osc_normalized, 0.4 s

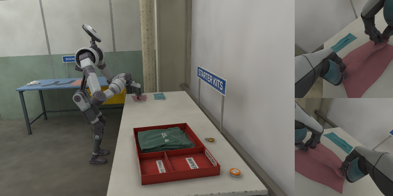R 555 -102 863, 6 1 -100, 99 15 6, 0, tips 21 58 149, 31 69 153, 6 70 153. L 552 86 831, 3 -1 -100, -100 9 -3, 0, tips 23 -52 151, 30 -71 154, 6 -66 152. Base. Camera 641 -2421 1539, 1 96 -29, 100 -2 -4

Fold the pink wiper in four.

[0.059, 0.022, 0.152, 0.018, -0.082, 0.017, 1.00, 0.000, 0.000, 0.000, 0.000, 0.000, 0.000, 0.000, 0.000, 0.000, 0.032, 0.011, 0.195, -0.013, -0.073, -0.047, 1.00, 0.000, 0.000, 0.000, 0.000, 0.000, 0.000, 0.000, 0.000, 0.000, 0.000, 0.000, 0.000]
